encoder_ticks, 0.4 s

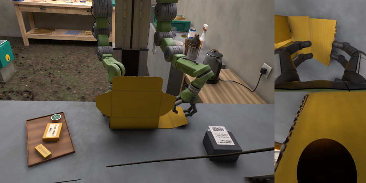R joints -15 -21 57 66 10 -83 -48, 579 -121 14, 55 -9 -83, 6 100 -6, 5, tips 18 -14 128, 18 7 125, -18 8 128, -18 -14 129. L joints 14 6 57 37 65 -130 -53, 557 244 37, 1 -31 -95, -1 95 -31, 49, tips 18 36 132, 18 -29 130, -18 -27 130, -18 35 131. Torso joints 723. Base. Camera 1347 -79 674, -84 9 -54, 7 100 6
1877,1810,2694,2794,2163,1100,1507,5,18,-14,128,18,7,125,-18,8,128,-18,-14,129,2211,2121,2693,2470,2788,564,1449,49,18,36,132,18,-29,130,-18,-27,130,-18,35,131,723,0,0,2048

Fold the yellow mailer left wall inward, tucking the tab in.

1877,1811,2675,2783,2156,1124,1509,0,18,-2,122,18,-5,118,-18,-10,117,-18,6,117,2215,2127,2708,2447,2838,552,1463,33,18,31,131,18,-29,130,-18,-28,130,-19,28,130,722,0,0,2048
